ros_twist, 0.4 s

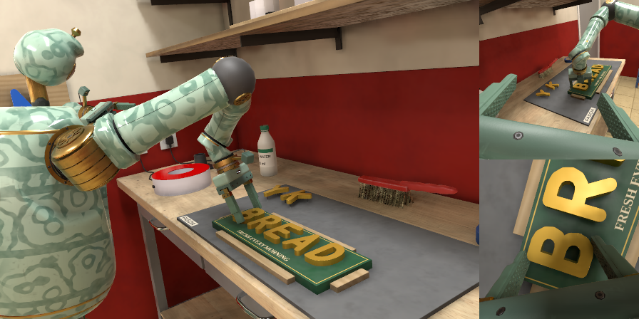R 452 -252 45, 11 -34 -93, -95 -30 0, 85. L 359 187 309, 39 -92 -7, -86 -34 -37, 110. Base. Camera -197 -998 420, 63 74 -23, 73 -67 -12

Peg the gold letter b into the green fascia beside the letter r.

right_twist: {linear: {x: 0.001, y: 0.000, z: -0.002}, angular: {x: 0.00, y: 0.00, z: 0.00}}
right_gripper: {position: 0.100}
left_twist: {linear: {x: 0.000, y: 0.000, z: 0.000}, angular: {x: 0.00, y: 0.00, z: 0.00}}
left_gripper: {position: 0.110}
cmd_vel: {linear: {x: 0.000, y: 0.000}, angular: {z: 0.000}}
